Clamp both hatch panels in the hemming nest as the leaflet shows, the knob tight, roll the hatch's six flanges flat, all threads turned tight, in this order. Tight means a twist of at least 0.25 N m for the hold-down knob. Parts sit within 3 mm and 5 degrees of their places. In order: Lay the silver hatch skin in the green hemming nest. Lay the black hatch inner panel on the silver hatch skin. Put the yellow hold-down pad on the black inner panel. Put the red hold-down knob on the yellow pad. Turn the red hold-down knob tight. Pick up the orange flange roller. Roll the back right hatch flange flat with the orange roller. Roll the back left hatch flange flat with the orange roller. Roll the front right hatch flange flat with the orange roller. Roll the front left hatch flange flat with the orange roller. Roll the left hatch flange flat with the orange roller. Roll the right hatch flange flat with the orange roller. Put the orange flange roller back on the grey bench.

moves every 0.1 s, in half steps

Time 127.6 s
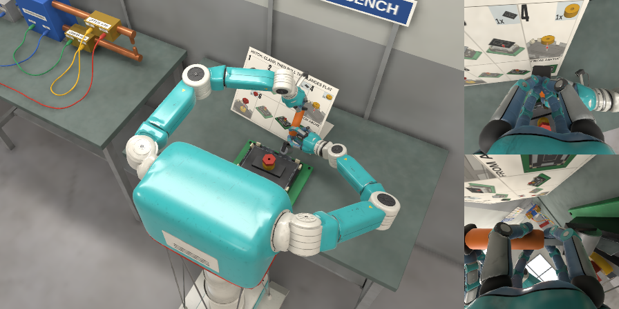C556 R548849509432526568432513427029t500473622i513500622m500515622r473500622e604815407 L551822521536589526593462500000t500505624i506500624m500496624r494500623e459773509

L495512487t500485490i476500483m500522484r520500486
R485518479 L496512489498502502500t500489493i482500489m500516490r514500491
Lt500492496i488500493m500511494r509500495
hold
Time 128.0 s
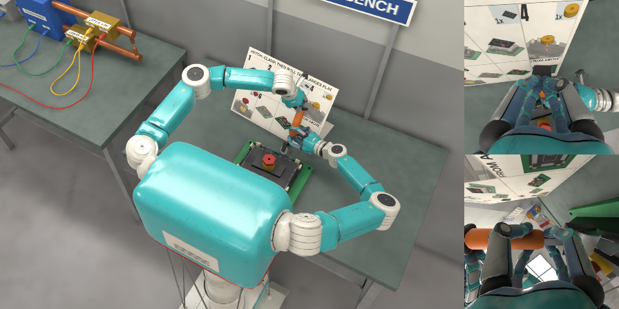C556 R549849509432526568432513428029t500473622i513500622m500515622r473500622e605815407 L551822521537589526592462500000t500507624i507500625m500495624r493500624e459774509

hold
R480516476 L493516485i487500493
R478514472 L490522480
R471510467 L489528478
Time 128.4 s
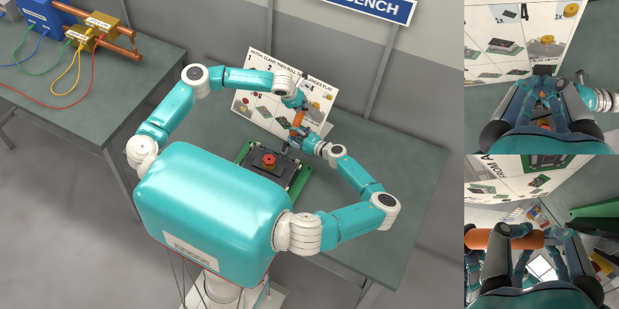C556 R549849509433526569432513428029t500472623i514500622m500515622r474500622e605815406 L551822521538589527592461500001t500509625i507500625m500495624r493500624e458774509

R465508460 L489534476
R463508461 L486534474
R463508461 L484532475t500486493i486500492m500513492r512500493
R463508459 L484532475t500484492i484500491m500515491r513500493
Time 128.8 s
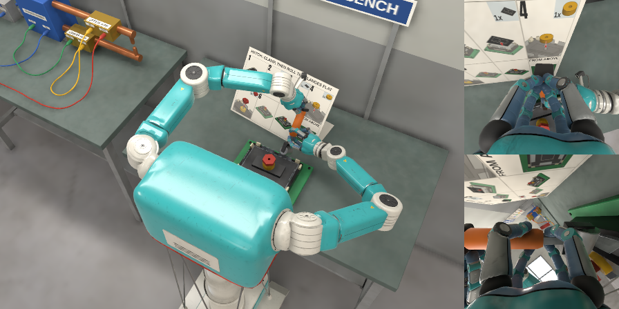C556 R548849508434527570431514429029t500471623i515500623m500513622r475500621e606814405 L551822519539588527591459500003t500512626i506500625m500494624r493500623e457774510

R463508461 L486532474t500483491i483500490m500516490r514500492
R467508462502490498500 L486528472497502507500t500482491i482500489m500518489r515500491
R474506463507490494500 L485522468497502505500t500482490i481500488m500519488r516500490
R476506462514490491500 L481510459497504503500t500481490i480500487m500520487r517500489
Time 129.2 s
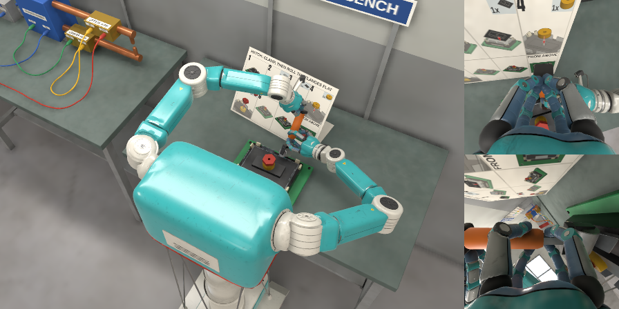C556 R547850505433526570432517429029t500471623i515500623m500514622r475500621e606815403 L549822516540588527591458500003t500511626i506500624m500494624r494500623e456773511

R479508461522490489500 L479502451498504498500
R483512461528490486500 L476498444499504496500t500486493i487500492m500513492r510500494
R487518460529488484500 L473498440499504496500t500487494i489500494m500512493r508500495
R487522460531490481500 L471502439499504494500
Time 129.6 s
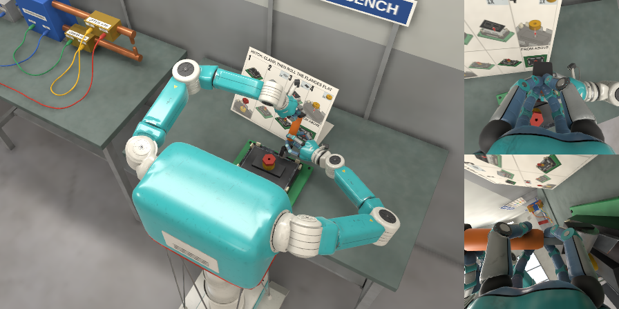C556 R545847501432516572437538432030t500471623i515500622m500514622r475500621e604823398 L545817506547584528588452498004t500511626i505500624m500493625r494500623e451771512

R489526459530492479500 L469508439499502494500m500513493r509500495
R489530459528492478500 L469514439499502494500
R492534461528492478500 L469518441499502494500
R494534464526492478500 L470522447499502494500
